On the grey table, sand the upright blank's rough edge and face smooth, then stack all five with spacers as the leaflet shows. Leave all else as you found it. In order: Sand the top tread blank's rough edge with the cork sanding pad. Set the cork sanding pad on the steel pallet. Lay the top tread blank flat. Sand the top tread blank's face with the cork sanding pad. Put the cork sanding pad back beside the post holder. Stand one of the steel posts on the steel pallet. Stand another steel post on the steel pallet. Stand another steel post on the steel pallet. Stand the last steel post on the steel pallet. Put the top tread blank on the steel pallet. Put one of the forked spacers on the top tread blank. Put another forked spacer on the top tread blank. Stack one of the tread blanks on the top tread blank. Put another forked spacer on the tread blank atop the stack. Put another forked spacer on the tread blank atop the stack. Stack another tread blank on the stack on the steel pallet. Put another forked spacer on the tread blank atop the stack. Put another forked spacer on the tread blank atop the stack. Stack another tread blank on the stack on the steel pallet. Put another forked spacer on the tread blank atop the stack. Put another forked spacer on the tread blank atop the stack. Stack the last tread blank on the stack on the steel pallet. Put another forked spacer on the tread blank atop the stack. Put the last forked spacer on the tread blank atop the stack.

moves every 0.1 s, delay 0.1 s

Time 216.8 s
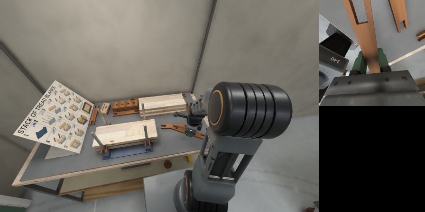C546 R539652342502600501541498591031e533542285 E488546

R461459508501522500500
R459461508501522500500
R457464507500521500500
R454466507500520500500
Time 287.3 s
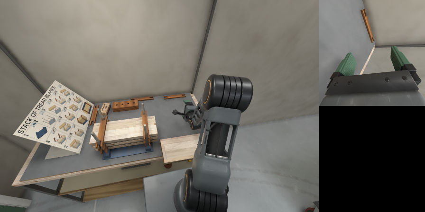C546 R540648390485533593501406533089e540555311 E488546

R499498504505497498500
R500499501
hold
hold
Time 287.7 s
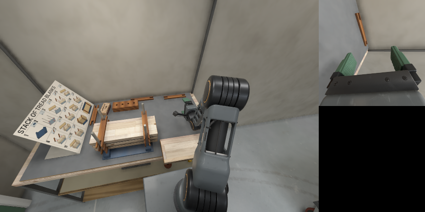C546 R539647392481524595495403524089e542557314 E488546

hold
B493500500
B482500499
B469500498
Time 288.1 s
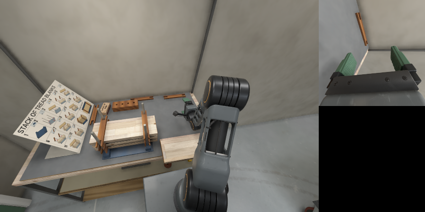C546 R540647392481525595495403524089e542557314 E488546

B457500497
B448500497
B441500497
B436500496
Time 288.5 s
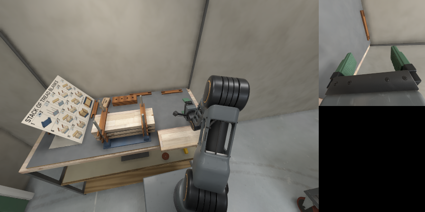C546 R540647392481524595495403524089e541557317 E488546

B435500496
B436500495
B441500496
B448500496
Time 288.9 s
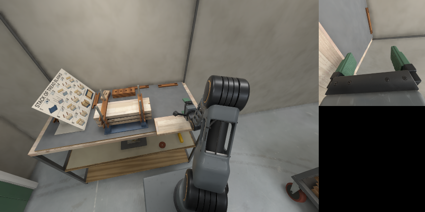C546 R540647392481524595495403524089e541557317 E488546

B458500497
B470500498
B483500499
hold
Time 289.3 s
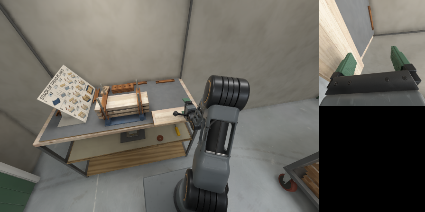C546 R539647392481524595495403524089e542557315 E488546

hold
hold
hold
hold
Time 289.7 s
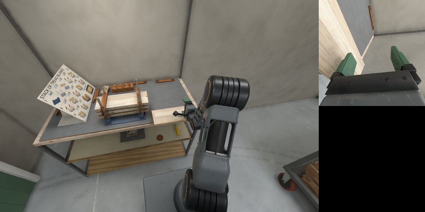C546 R540647392481524595495403524089e542557314 E488546

hold
R500501495501500500464
R500503487503500501500
R500506475506500501500
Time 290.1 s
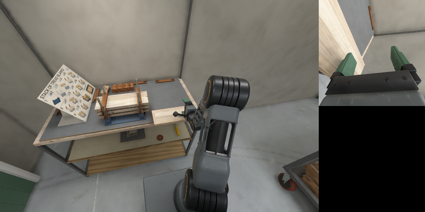C546 R540647391481523595495403523089e542557314 E488546

R500510467508500502500
R498514464509500502500
R496520467510500502500
R492529475509500502500
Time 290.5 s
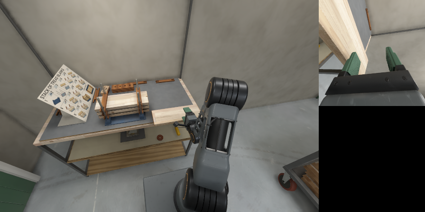C546 R539652377481512597498401512063e545561318 E488546

R489538482508499502500
R488540488506499501500
R489536492504500500500
R492523499
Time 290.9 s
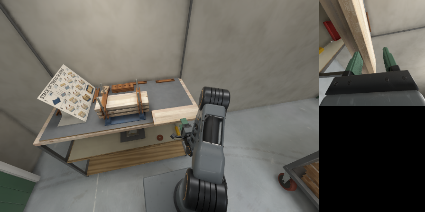C546 R535667370480501598500400501053e548581333 E488546

R495511506
R498503506500500501500
hold
R499500500500500500500
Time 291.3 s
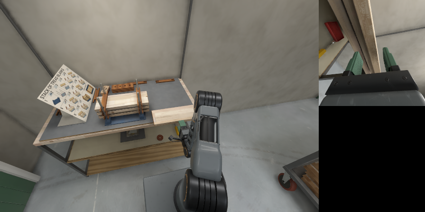C546 R533672372480500598500400500053e546589337 E488546

R500500500
hold
hold
hold
R498500504
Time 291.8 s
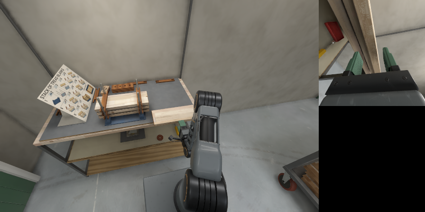C546 R533672372480500598500400500053e546589337 E488546

R497500508
R495499513
R495499515
R495499514
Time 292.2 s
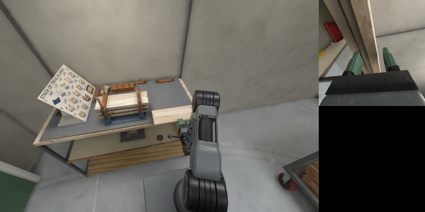C546 R531672376480500598500400500053e543588337 E488546

R496499510500501500500
R498500505
hold
hold
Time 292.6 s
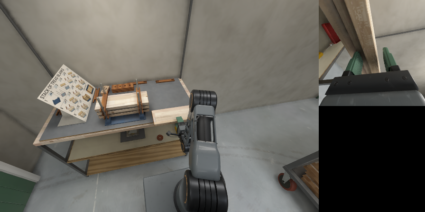C546 R530672379481500598500400500053e541588338 E488546

R500500500500500500460
R500500500500500500460
R500500500500500500460
hold
hold
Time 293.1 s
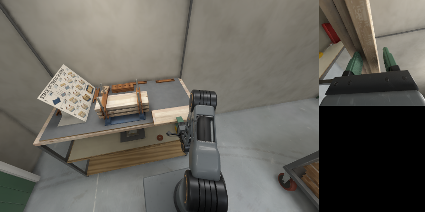C546 R530672379481500598500400500051e540588338 E488546

R500500500500500500460
R500500500500500500462
hold
hold
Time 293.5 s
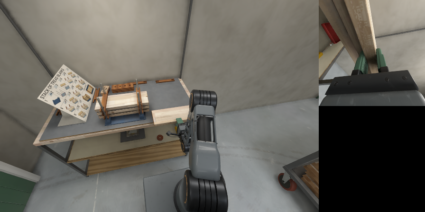C546 R530671380481500598500400500024e540588338 E488546

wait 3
R500494500
R500485500
R500467502
R501453503
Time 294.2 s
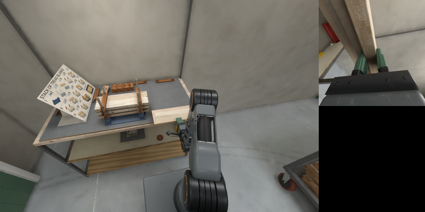C546 R530669379481502598500400502024e540584336 E488546

R500443505
R499440506
R496440507
R492442507
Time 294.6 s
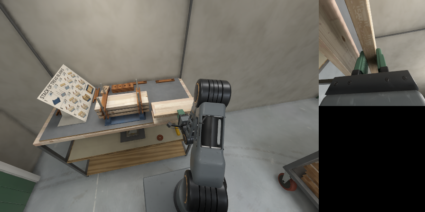C546 R530648381481502598500400502024e538563321 E488546

R485443507
R478446507
R469451506
R462458505
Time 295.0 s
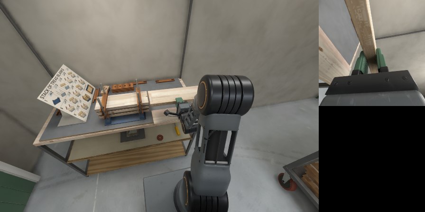C546 R524625384482502598500400502024e532547299 E488546

R453468503502498500500
R448476502
R444485502
R444492502
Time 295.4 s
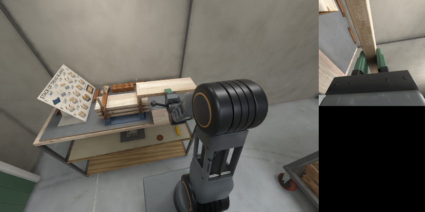C546 R505611386481502598500400502024e526543287 E488546

R443497502
R443499502
R442500502
R443501503
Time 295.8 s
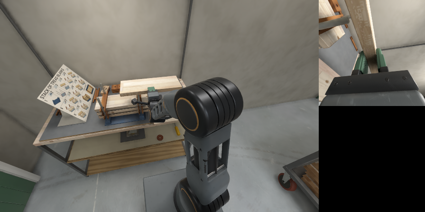C546 R481610387481502598500400502024e518545290 E488546

R443501504
R444501505502498500500
R444500507
R444499509
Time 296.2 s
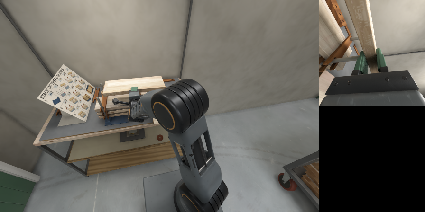C546 R457611388481502598500400502024e506550295 E488546

R447497510
R455496510
R472499507
R488504504
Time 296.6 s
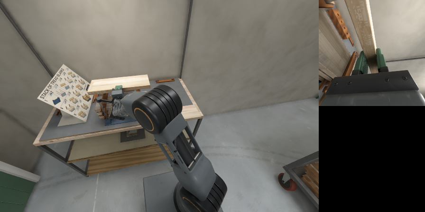C546 R435611392480502598500400502024e494558299 E488546

hold
R501500501
R501498500503500500500
hold
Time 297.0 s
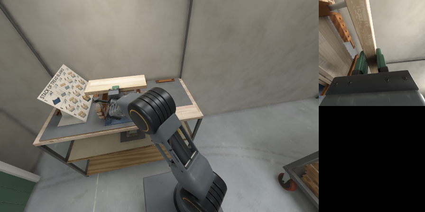C546 R431613393479502598500400502024e492560300 E488546

hold
hold
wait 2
R501497500
hold
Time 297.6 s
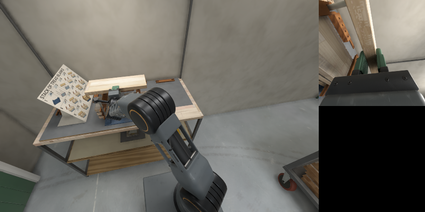C546 R431613393479501598500400501024e492560301 E488546

hold
R501498499502500501500
hold
R500498500502500500500
R500500500
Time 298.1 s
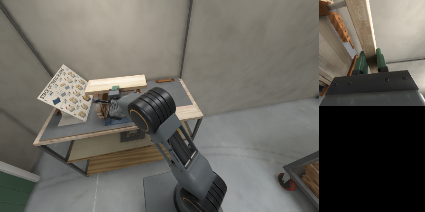C546 R432613393479501598500400501024e492560301 E488546

R501505499503500501500
R501510499
R501515500
R501522500
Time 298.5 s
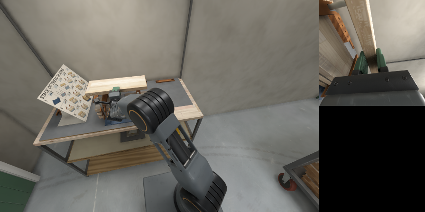C546 R432615393479499598501400499024e490562302 E488546

R501531500
R500538500
R500537500
R501530499501500499500
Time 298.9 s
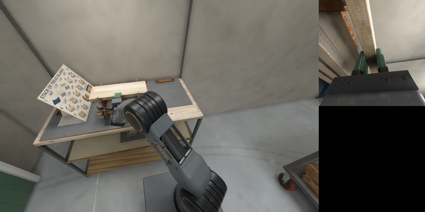C546 R432628394479499598501400499024e486568306 E488546

R501520499500500499500
R500510499
hold
hold
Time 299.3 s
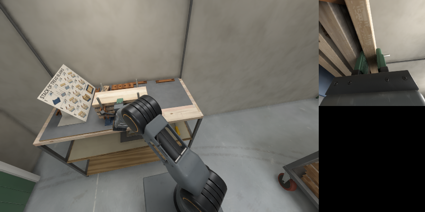C546 R432638393479501598500400501024e483574308 E488546

hold
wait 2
R500499500500500499510
R500499500500500499504
R501500500
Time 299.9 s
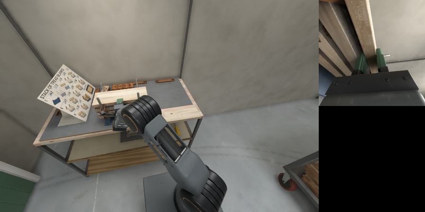C546 R431638393480501598500400501024e483574309 E488546

R501500500500500500500
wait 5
R500500500
R500501500
hold
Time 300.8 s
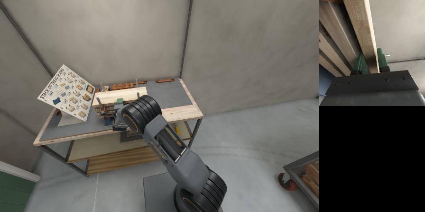C546 R432638394480501598500400501028e483574309 E488546

hold
hold
R502500490
R504500479
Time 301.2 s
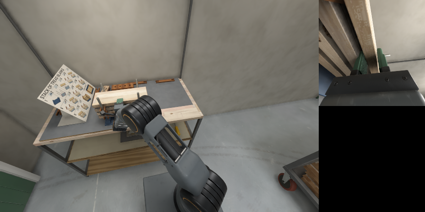C546 R432639393480501598500400501028e483574309 E488546

R506500471
R509500470498499499500
R516499477492497496500
R525498486485495493500
